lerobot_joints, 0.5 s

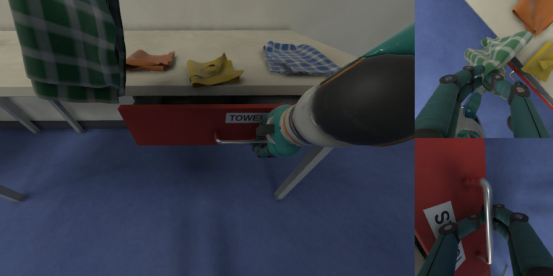R joints 91 49 -112 127 -164 78 124, 423 -132 691, 59 1 -81, -81 0 -59, 0, tips 0 -1 141, 12 5 146, -12 5 146. L joints 115 78 -70 121 -71 94 22, 414 198 1003, 0 1 -100, 66 -75 -1, 0, tips 0 10 147, 12 -6 147, -12 -6 148. Torso joints 414. Base. Head 0 46. Camera 182 0 945, 70 0 -72, 0 -100 0
{"right_j1.pos": 91.5, "right_j2.pos": 49.0, "right_j3.pos": -111.8, "right_j4.pos": 127.3, "right_j5.pos": -164.5, "right_j6.pos": 78.1, "right_j7.pos": 123.8, "right_grip.pos": 0, "right_thumb_x.pos": 0.0, "right_thumb_y.pos": -0.6, "right_thumb_z.pos": 141.1, "right_index_x.pos": 11.5, "right_index_y.pos": 4.6, "right_index_z.pos": 145.6, "right_middle_x.pos": -11.5, "right_middle_y.pos": 5.0, "right_middle_z.pos": 145.6, "left_j1.pos": 114.9, "left_j2.pos": 78.1, "left_j3.pos": -70.0, "left_j4.pos": 120.9, "left_j5.pos": -70.9, "left_j6.pos": 94.1, "left_j7.pos": 21.6, "left_grip.pos": 0, "left_thumb_x.pos": 0.0, "left_thumb_y.pos": 9.6, "left_thumb_z.pos": 147.3, "left_index_x.pos": 11.5, "left_index_y.pos": -6.1, "left_index_z.pos": 147.3, "left_middle_x.pos": -11.5, "left_middle_y.pos": -6.2, "left_middle_z.pos": 147.6, "t1.pos": 414.1, "forward.pos": 0.0, "left.pos": 0.0, "turn_left.pos": 0.0, "pan.pos": 0.0, "tilt.pos": 45.7}

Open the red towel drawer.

{"right_j1.pos": 95.8, "right_j2.pos": 46.6, "right_j3.pos": -117.1, "right_j4.pos": 128.9, "right_j5.pos": -163.8, "right_j6.pos": 78.6, "right_j7.pos": 129.4, "right_grip.pos": 0, "right_thumb_x.pos": 0.0, "right_thumb_y.pos": 15.0, "right_thumb_z.pos": 130.4, "right_index_x.pos": 11.5, "right_index_y.pos": -14.5, "right_index_z.pos": 135.3, "right_middle_x.pos": -11.5, "right_middle_y.pos": -14.1, "right_middle_z.pos": 135.3, "left_j1.pos": 114.9, "left_j2.pos": 78.4, "left_j3.pos": -69.9, "left_j4.pos": 121.2, "left_j5.pos": -70.9, "left_j6.pos": 94.0, "left_j7.pos": 21.6, "left_grip.pos": 0, "left_thumb_x.pos": 0.0, "left_thumb_y.pos": -6.3, "left_thumb_z.pos": 140.3, "left_index_x.pos": 11.5, "left_index_y.pos": 4.2, "left_index_z.pos": 142.8, "left_middle_x.pos": -11.5, "left_middle_y.pos": 4.5, "left_middle_z.pos": 142.8, "t1.pos": 414.4, "forward.pos": 0.0, "left.pos": 0.2, "turn_left.pos": 0.0, "pan.pos": 0.0, "tilt.pos": 45.7}
